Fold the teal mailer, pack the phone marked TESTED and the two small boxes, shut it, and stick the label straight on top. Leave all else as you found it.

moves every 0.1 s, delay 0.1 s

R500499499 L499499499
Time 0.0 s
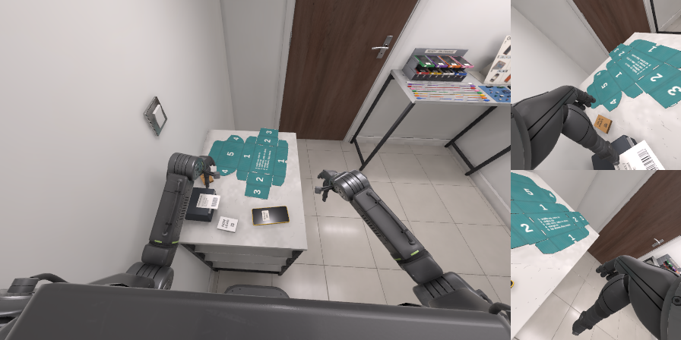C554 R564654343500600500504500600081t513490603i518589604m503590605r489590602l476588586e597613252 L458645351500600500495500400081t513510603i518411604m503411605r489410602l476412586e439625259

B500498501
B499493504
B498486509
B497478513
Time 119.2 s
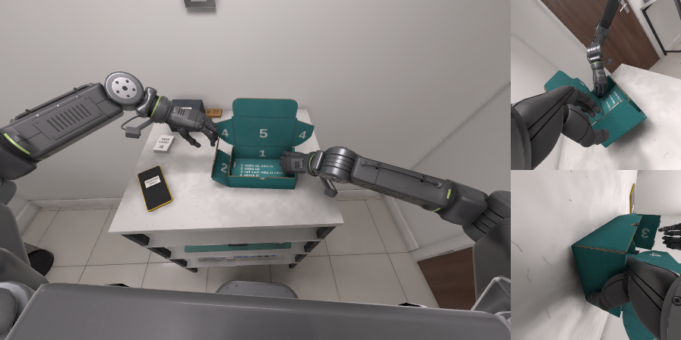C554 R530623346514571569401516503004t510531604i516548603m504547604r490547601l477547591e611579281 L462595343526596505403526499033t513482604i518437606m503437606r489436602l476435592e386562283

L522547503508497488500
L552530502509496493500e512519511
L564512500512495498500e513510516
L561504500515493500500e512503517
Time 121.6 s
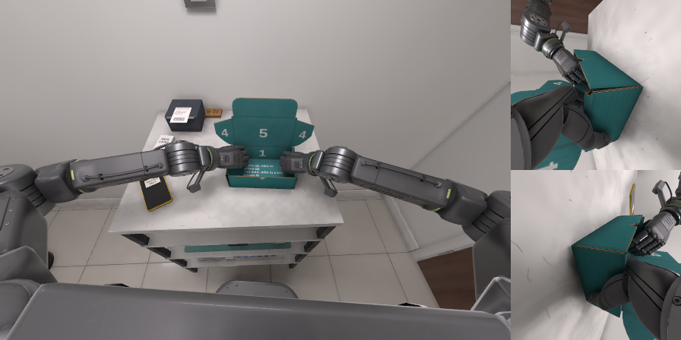C554 R530623346514571569401516503004t510531604i516548603m504547604r490547601l477547591e611579281 L485617346505573569400504503033t513486604i517437605m503444606r489446602l477444592e393574289

L496500500501500492500t501481496i500511498m500507498r500503500l500503500
L498499500500500490500t502484496i500509498m501508499r500504500l500504500
L498499500500500489500t502484495i500508498m501508499r500504500l500504500
L498500500499500488500t503482494i500507498m500508498r500504500l500504500
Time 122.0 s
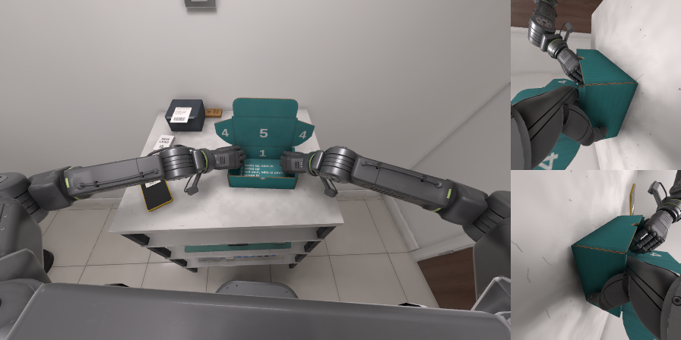C554 R530623346514571569401516503004t510531604i516548603m504547604r490547601l477547591e611579281 L483617346510570570401511503014t512475603i517448604m503450604r489448602l477446592e390575285

L498500500500500489500t503480493i500506499m500508498r500504500l500504500
L498499500500500491500t504479493i500506499m500509497r500504500l500504500
L498499500500500493500t504478492i500508498m501510496r501505498
Lt505476491i500509497m501513495r501507497
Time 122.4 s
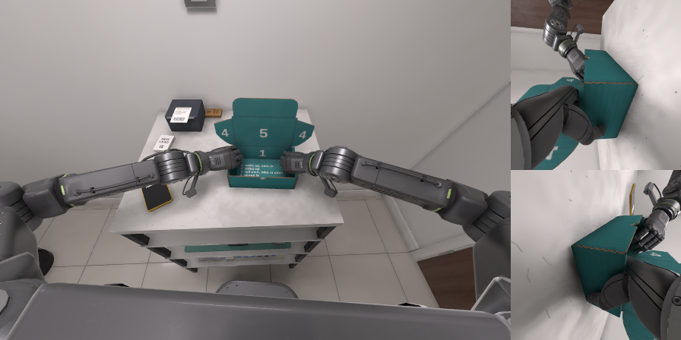C554 R530623346513571569401516503004t510531604i516548603m504547604r490547601l477547591e611579281 L482617346519569570403524503009t511473603i517451604m503451606r489450603l477451592e389577281

L499502501500500501500t505475489i500510496m500514494l501502499
L499505500500500509500t505473488i499510496
L500507500500500515500i499510496
L500508501500499519500t507472487i499511496m503514493r501507497
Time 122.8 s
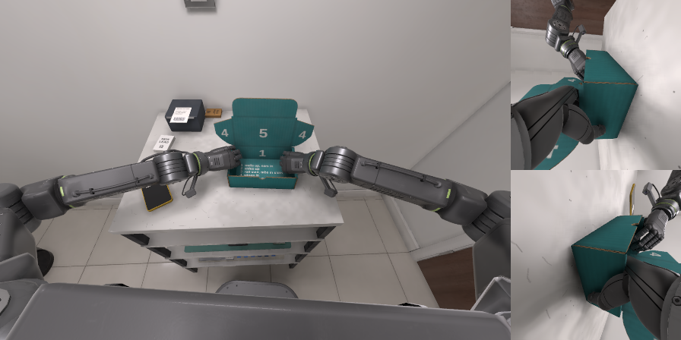C554 R530623347514571569401516503004t510532604i516548603m504547604r490547601l477547591e611579281 L482618346519569570403523503007t511472603i518452604m501452606r489451603l476452592e388576282

L500509501500499519500
L501511501500499518500t508471485i500511495
L501512500500500514500
L500511500499500509500t508470484m497513493
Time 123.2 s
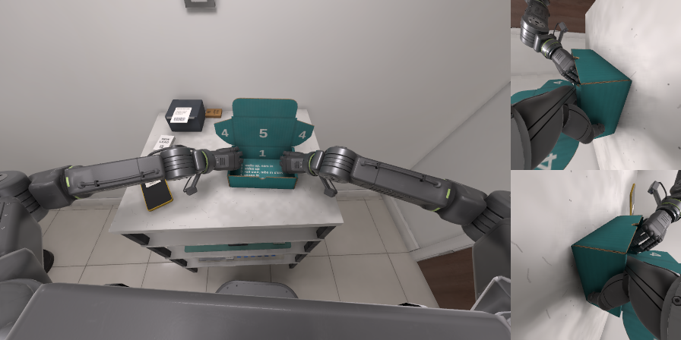C554 R530623347514571569401516503004t510531604i516548603m504547605r490547601l477547591e611579281 L482619347503570571400502503003t511470603i517455603m507455605r489454601l477453591e391574287

Lt506469483i499512494m497510495r501503499
hold
hold
hold
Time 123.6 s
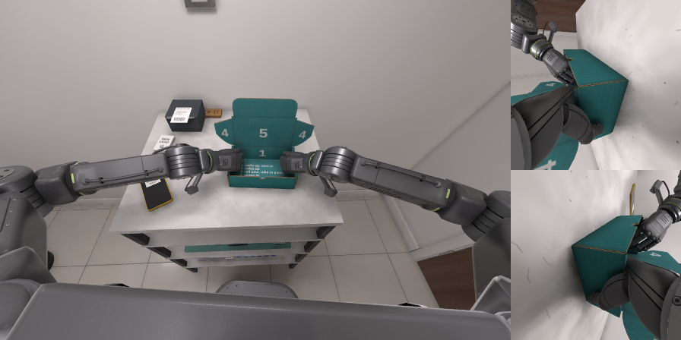C554 R530623347514571569401516503004t510531604i516548603m504547605r490547601l477547591e611579281 L482619346498570571400495503003t508470602i515454603m504455605r490454601l477453591e393574289

L500510502499499501500
L500511502499499502500t508474488i502510496m500509496r500502499
L500514502t507478490i502507497m500507496r500501500
L500518502t507481493i502506498m500506497l500499500
L500519502t507483494i501505498
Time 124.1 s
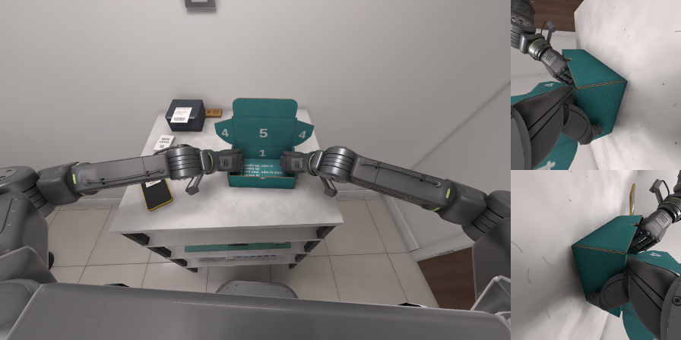C554 R530623347514571569401516503004t510532604i516548603m504547605r490547601l477547591e611579282 L482620346497570572400493502004t508471602i516454603m503455605r490454601l477453591e393574289

L500517501t506485495i500504499m501505498
Lt506485495i500503499
Lt507486496l500499500
Lm500504499
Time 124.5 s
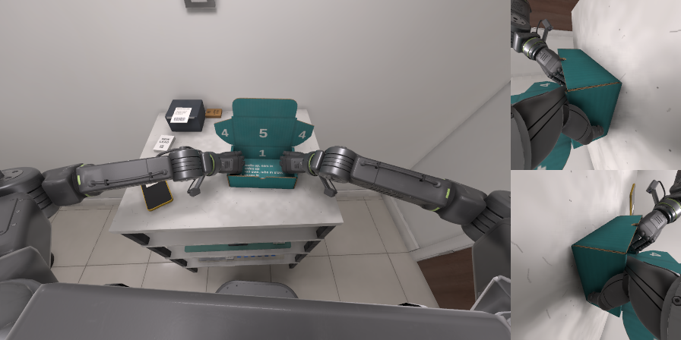C554 R530623347514571569401516503004t510532604i516548603m504547605r490547601l477547591e611579282 L482623346496571570400493502005t507473603i517455603m504455604r490455601l477452591e394575290

L498512502501501500500t506486496i500502500
Lt506486496i500501500m500503499
L498511502l500499500
hold
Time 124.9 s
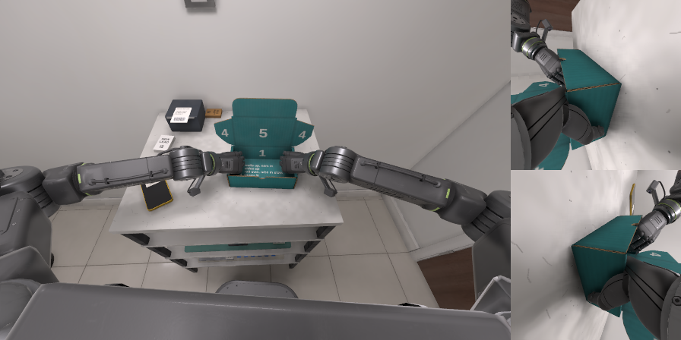C554 R530623347514571569401516503004t510532604i516548603m504547605r490547601l477547591e611579282 L482623346496572569400493502006t508473603i517455604m504456605r490455601l477451591e394575290

Lt506487496
hold
Ll500499500
R500501501500500500500 L500501501500500500500
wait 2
